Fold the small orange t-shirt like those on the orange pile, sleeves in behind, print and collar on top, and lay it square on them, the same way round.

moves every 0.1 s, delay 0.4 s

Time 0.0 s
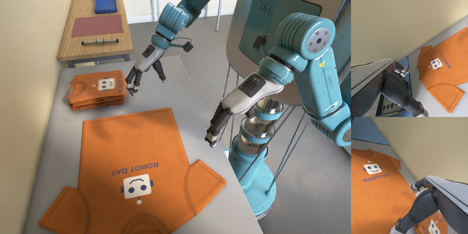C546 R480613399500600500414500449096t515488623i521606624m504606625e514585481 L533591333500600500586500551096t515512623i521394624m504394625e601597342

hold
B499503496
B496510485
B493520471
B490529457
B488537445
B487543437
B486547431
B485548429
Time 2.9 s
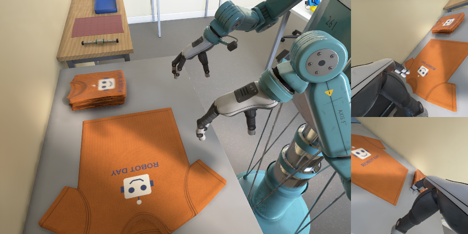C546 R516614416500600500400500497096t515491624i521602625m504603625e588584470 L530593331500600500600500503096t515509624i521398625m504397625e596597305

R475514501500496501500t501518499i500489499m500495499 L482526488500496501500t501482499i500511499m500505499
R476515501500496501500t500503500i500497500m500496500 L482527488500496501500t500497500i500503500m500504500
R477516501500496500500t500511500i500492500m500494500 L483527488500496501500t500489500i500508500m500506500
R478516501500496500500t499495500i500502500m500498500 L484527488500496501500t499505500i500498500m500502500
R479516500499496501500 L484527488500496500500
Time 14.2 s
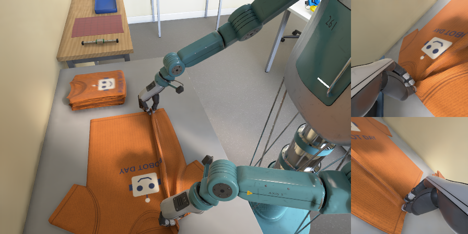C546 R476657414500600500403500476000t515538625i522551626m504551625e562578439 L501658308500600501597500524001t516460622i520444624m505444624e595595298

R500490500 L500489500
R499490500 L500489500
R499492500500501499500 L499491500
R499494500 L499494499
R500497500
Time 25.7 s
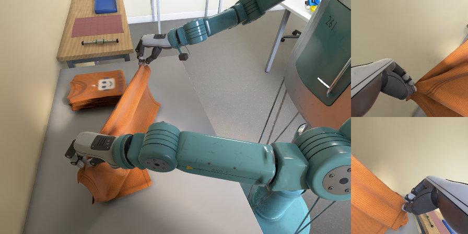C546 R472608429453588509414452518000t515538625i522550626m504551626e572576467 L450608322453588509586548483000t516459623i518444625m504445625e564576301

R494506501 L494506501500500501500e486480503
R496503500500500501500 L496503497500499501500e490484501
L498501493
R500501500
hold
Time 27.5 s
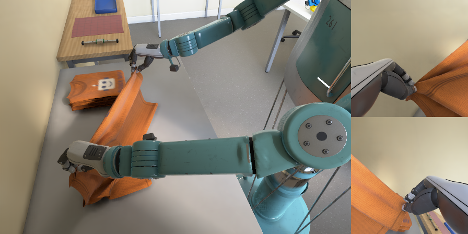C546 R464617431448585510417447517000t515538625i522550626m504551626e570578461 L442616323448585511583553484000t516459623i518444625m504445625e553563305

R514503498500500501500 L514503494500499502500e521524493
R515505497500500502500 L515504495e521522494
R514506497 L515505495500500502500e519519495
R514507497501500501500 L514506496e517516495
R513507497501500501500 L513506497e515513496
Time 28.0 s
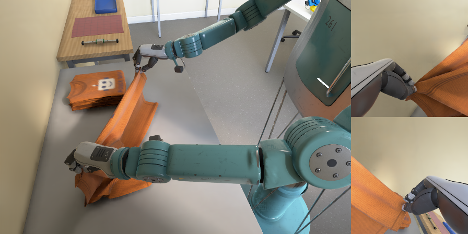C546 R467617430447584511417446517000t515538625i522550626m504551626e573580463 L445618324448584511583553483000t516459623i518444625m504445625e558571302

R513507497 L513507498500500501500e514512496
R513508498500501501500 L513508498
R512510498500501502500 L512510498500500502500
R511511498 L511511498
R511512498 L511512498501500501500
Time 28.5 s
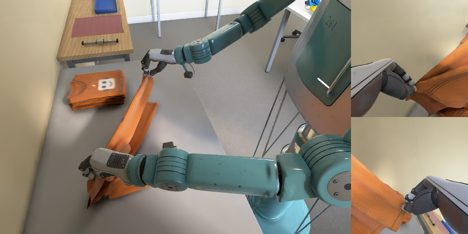C546 R475620428445583511419444516000t515538625i522550626m504551626e578583464 L454620321446583511581556483000t516459623i518444625m504445625e568580300

R511513498500500501500 L511513498501500501500
R510513498 L510513498
R508511498500500501500 L508512498500500501500
R505508499 L505508498
R503505499 L503505499
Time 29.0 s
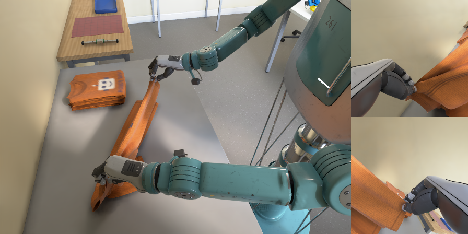C546 R482626427443582512420442517000t515538625i522550626m504551626e583585464 L460626320444582512580558484000t516459623i518444625m504445625e574585298

hold
hold
hold
hold
hold
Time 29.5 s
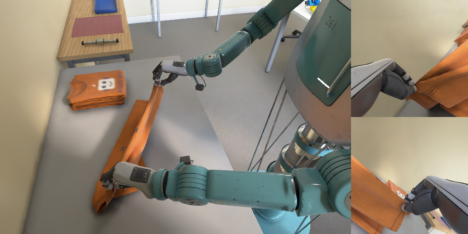C546 R485630427442581512421441517000t515538625i522550626m504551626e586588463 L463630319442581512579559484000t516459623i518444625m504445625e577587296

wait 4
R500502501501499500500e498498502 L500502500
R499504501501499501500e498498502 L501504500500500501500
R499507501 L500506500
R500509500 L500509500500500501500
R501511500500500501500 L500510500
R501512500 L500512500500500501500
R500513500501500501500 L500512501
R499513500500500502500 L500513500500500501500
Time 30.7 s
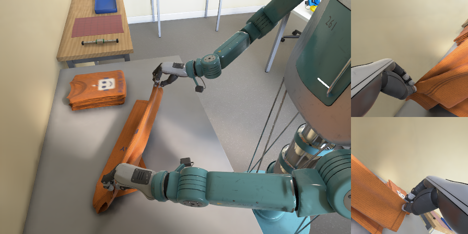C546 R484632427442580512421440516000t515538625i522550626m504551626e585587463 L463632319442580512579559484000t516459623i518444625m504445625e577586296

R500512500 L500512500501500502500
R503511500500500501500 L502511499
R506510499501500501500 L505510499500500501500
R509510498 L509510498500500501500
R511509498500500501500 L512510497
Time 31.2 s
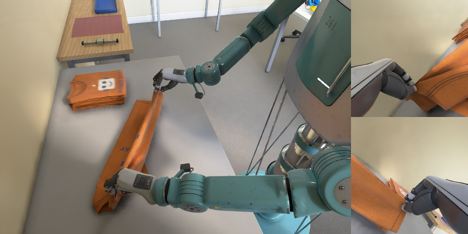C546 R484639427440579512423438515000t515538625i522550626m504551626e586589460 L463639319440579512578561484000t516459623i518444625m504445625e573584297

R513509498500500501500 L513509497500500501500
R513508498 L512508498
R512508498 L512508497
R511508498 L511507497
R511507498 L512507497
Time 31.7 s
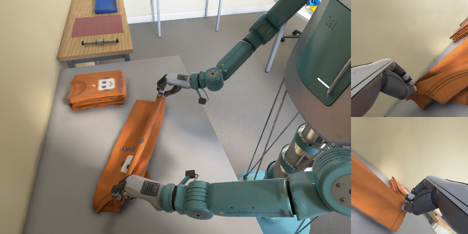C546 R488644426438578512424437515000t515538625i522550626m504551626e588591458 L467644318439578512576563484000t516459623i518444625m504445625e574584297

R512507498 L512507498
R512507498 L511507498
R511507498 L511508498
R511508498 L511508497
R510508498500500499500 L511508498500500499500
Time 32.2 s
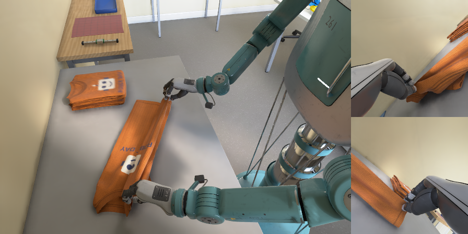C546 R494648425438578513424437515000t515538625i522550626m504551626e592592458 L472647317438578512576563484000t516459623i518444625m504445625e579587295

R510507498 L510506498
R509506498 L508506498500500499500
R507505498 L507505498
R505504499500500499500 L505503499
R503503500 L503502499
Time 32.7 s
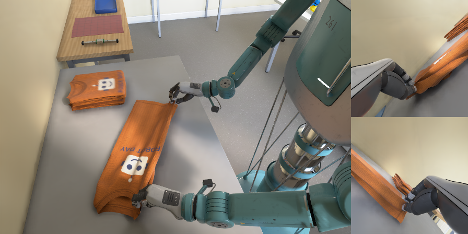C546 R500652424439578513423437515000t515538625i522550626m504551626e595593457 L479652316439578512576563484000t516459623i518444625m504445625e584590293

R502501500 L502501500
L501501500
R500500500
hold
hold
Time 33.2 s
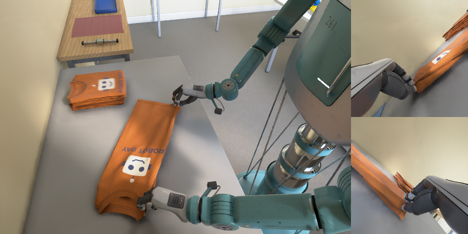C546 R503654423439579513423438515000t515538625i522550626m504551626e597594457 L482654315439578512577562484000t516459623i518444625m504445625e586591292

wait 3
R501500500
R503500499e499498502 L501500500
R505500499 L502501500
R505500499500501500500 L503501499500501499500
R507501499 L504501499
R507501498499501500500 L504501499500501500500
R507501498 L503501499
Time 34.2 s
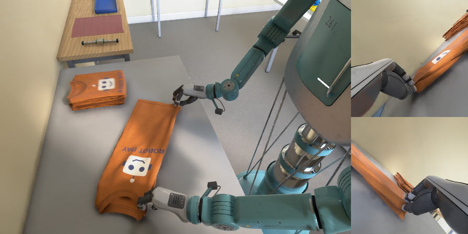C546 R504654423440579512423438515000t515538625i522550626m504551626e597594457 L482654315439578512577562484000t516459623i518444625m504445625e587591292

R507501498500501500500 L503501499500501500500
R506501499 L503501499
R506501498500501500500 L503501499500501500500
R505500498 L502501500
R504500499500501500500 L502501500
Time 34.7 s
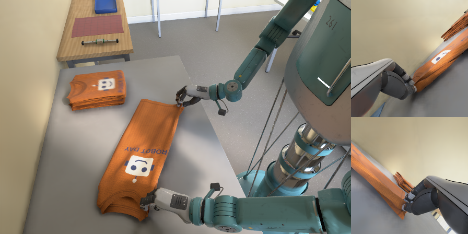C546 R507654422440579513423438517000t515538625i522550626m504551626e599594457 L484654315440579513577562483000t516459623i518444625m504445625e588591291

hold
hold
hold
hold
hold
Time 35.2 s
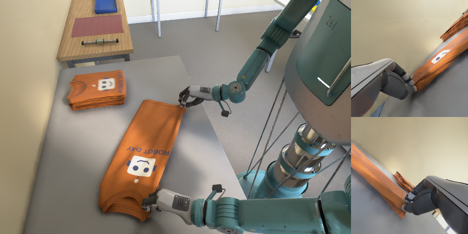C546 R510654421440579514423438517000t515538625i522550626m504551626e600595457 L485655315440579514577561482000t516459623i518444625m504445625e588591290

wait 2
R501500500t503526489i497485493m501493496 L500499500500500499500t502482492i502514494m500506497
R501499500500500499500t502510495i499498498m500503498 L501498500t500496498i502503498m500498499
R501499500499500498500t500493499i499514501m500513500 L501498499499501499500t499510501i502492500m500490500
R501498500499500498500t499487499i496515500m500514499 L501498499499501498500t498515501i501489500m500489500
R501498500500500498500t500484500i498517499m500514500 Lt499516501i501488501m500490501
Rt500490500i498509499m500507500 L501499500500500499500t500509501i501494501m500495501
Rt500497501i499504500m500502501 L501499500500500499500t500503500i500499500
L500499500
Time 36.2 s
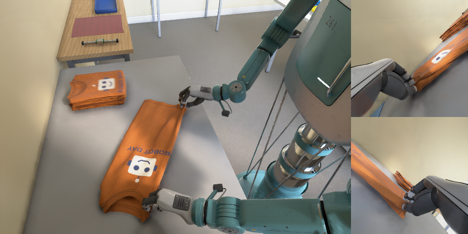C546 R510654421441579514423439518000t515539624i525551626m504554625e601595457 L485655315441580514578561482001t517459623i520443625m504443625e589591289

Rt500501500i500499500m500499500 Lt500499500
Ri500499500 Lm500501500
hold
R502499500500500499500 L501500500
R504499500 L503500498
